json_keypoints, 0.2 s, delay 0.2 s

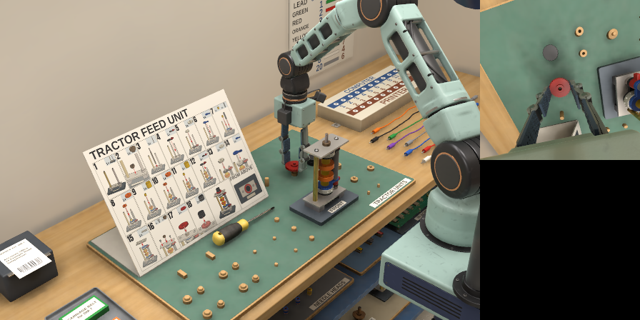R 571 -140 860, 0 0 -100, -100 0 0, 46. Base. Camera -379 981 1748, 62 -60 -52, -71 -70 -4
{"arm": {"points": [571.0, -140.4, 979.8, 603.6, -140.0, 859.7, 537.5, -139.9, 859.9]}, "base": [0.0, 0.0, 0.000]}

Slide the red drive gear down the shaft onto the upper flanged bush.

{"arm": {"points": [548.3, -131.4, 1081.2, 575.8, -130.9, 961.1, 519.6, -130.8, 961.4]}, "base": [-0.1, 0.0, 0.000]}
